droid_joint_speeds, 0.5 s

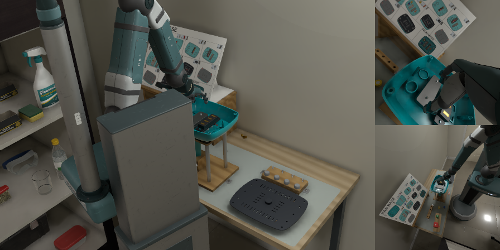R joints 64 18 141 -15 6, 256 -366 287, 5 3 -100, 36 -93 -1, 73, tips 11 -2 124, 21 42 64, 4 131 119. Torso joints 716. Base. Camera -1015 438 1194, 72 -44 -54, -56 -82 -7

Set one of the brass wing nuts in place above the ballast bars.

[0.00, -0.07, 0.00, 0.08, 0.00, 0.24, 0.000, 0.000, 0.000, 0.000, 0.000, 0.000, 0.000, 0.000, 0.000, 0.000, 0.000, 0.000, 0.000]
